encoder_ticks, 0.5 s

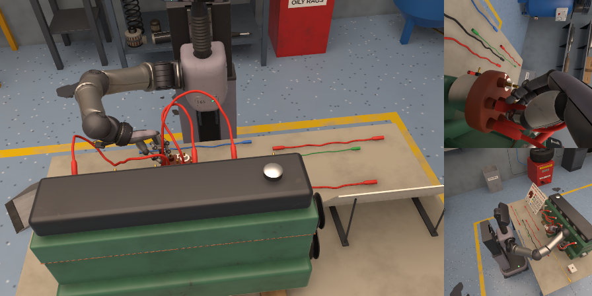R joints 126 48 66 69 -19 -88 -126, 519 -145 277, 43 47 -77, -72 70 2, 6, tips 8 32 104, 20 48 105, 3 53 105, -9 36 48. Torso joints 582. Base. Camera 1290 -4 1102, -69 3 -72, 8 100 -4
3482,2595,2803,2834,1836,1045,615,6,8,32,104,20,48,105,3,53,105,-9,36,48,582,0,0,2048

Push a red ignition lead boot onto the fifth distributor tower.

3472,2590,2798,2832,1833,1048,610,0,16,62,89,17,33,99,4,38,98,-9,36,47,581,0,0,2048
